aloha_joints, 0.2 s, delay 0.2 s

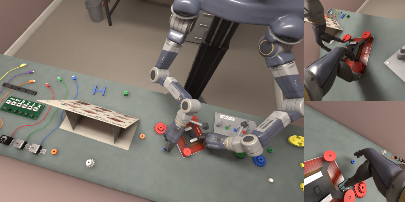R joints 13 33 -52 89 -5 -88 55, 537 -78 68, 0 0 -100, 96 -28 0, 96, tips 15 -11 124, 24 104 125, 6 104 125, -10 40 66, -21 39 59. L joints 41 62 -88 74 98 -69 -71, 479 103 54, 0 -1 -100, 12 99 -1, 53, tips 15 -13 125, 24 -81 126, 6 -81 126, -10 -41 65, -21 -39 60. Torso joints 622. Base. Camera 789 -143 921, -45 -12 -88, -32 95 3
[0.715, 1.085, -1.535, 1.300, 1.707, -1.207, -1.235, 0.55, 0.015, -0.013, 0.125, 0.024, -0.081, 0.126, 0.006, -0.081, 0.126, -0.010, -0.041, 0.065, -0.021, -0.039, 0.060, 0.224, 0.568, -0.902, 1.558, -0.084, -1.533, 0.955, 1.00, 0.015, -0.011, 0.124, 0.024, 0.104, 0.125, 0.006, 0.104, 0.125, -0.010, 0.040, 0.066, -0.021, 0.039, 0.059, 0.622, 0.000, 0.000, 0.000]

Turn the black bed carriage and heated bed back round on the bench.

[0.771, 1.142, -1.514, 1.399, 1.700, -1.190, -1.063, 0.55, 0.014, -0.013, 0.125, 0.024, -0.081, 0.126, 0.007, -0.082, 0.126, -0.010, -0.041, 0.066, -0.021, -0.039, 0.060, 0.266, 0.558, -0.927, 1.660, 0.014, -1.508, 0.753, 1.00, 0.015, -0.011, 0.124, 0.024, 0.104, 0.125, 0.006, 0.104, 0.125, -0.010, 0.040, 0.066, -0.021, 0.039, 0.059, 0.620, 0.000, 0.000, 0.000]
